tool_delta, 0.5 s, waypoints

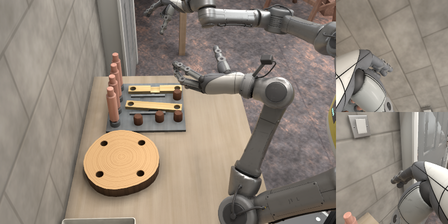R -55 710 1276, -66 73 -21, -45 -16 88, 104, tips 9 -10 133, 26 112 135, 7 113 135, -11 43 72. L 79 539 780, -44 -11 89, 88 -24 41, 104, tips 9 10 133, 25 -112 135, 6 -113 135, -11 -113 131. Camera 1024, 0 69 72, 100 0 0

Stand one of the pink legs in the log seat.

R488502504504500522500t500500500m500500500r500500500 L500500500
